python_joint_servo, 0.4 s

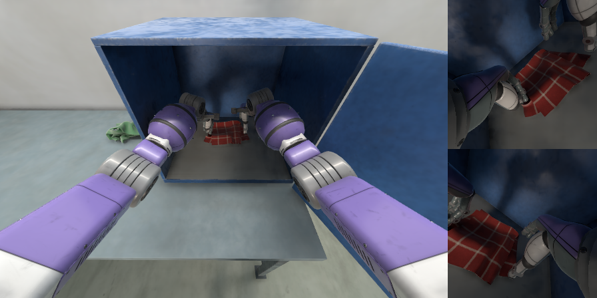R joints 85 5 -31 50 15 -59 19, 750 -93 898, 15 0 -99, 99 7 15, 88, tips 15 -5 125, 21 98 126, 4 98 125, -13 99 122. L joints 86 3 -34 45 24 -62 12, 722 69 865, 0 0 -100, -98 18 0, 0, tips 14 -56 114, 21 -45 118, 4 -56 121, -13 -68 122. Torso joints 422. Base. Head 0 45. Camera 171 0 1306, 71 0 -71, 0 -100 0
right.servo_j([1.485, 0.081, -0.542, 0.873, 0.261, -1.022, 0.335])
right.gripper.move(0.088)
right.move_thumb(0.015, -0.005, 0.125)
right.move_index(0.021, 0.098, 0.126)
right.move_middle(0.004, 0.098, 0.125)
right.move_ring(-0.013, 0.099, 0.122)
left.servo_j([1.504, 0.057, -0.597, 0.789, 0.411, -1.074, 0.218])
left.gripper.move(0.000)
left.move_thumb(0.014, -0.056, 0.114)
left.move_index(0.021, -0.045, 0.118)
left.move_middle(0.004, -0.056, 0.121)
left.move_ring(-0.013, -0.068, 0.122)
torso.move(0.422)
base.move(0.000, 0.000, 0.000)
head.move(-0.001, 0.784)

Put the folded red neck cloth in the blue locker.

left.servo_j([1.500, 0.053, -0.597, 0.765, 0.410, -1.048, 0.211])
left.gripper.move(0.027)
left.move_thumb(0.015, -0.026, 0.124)
left.move_index(0.023, -0.067, 0.125)
left.move_middle(0.004, -0.068, 0.125)
left.move_ring(-0.012, -0.069, 0.122)
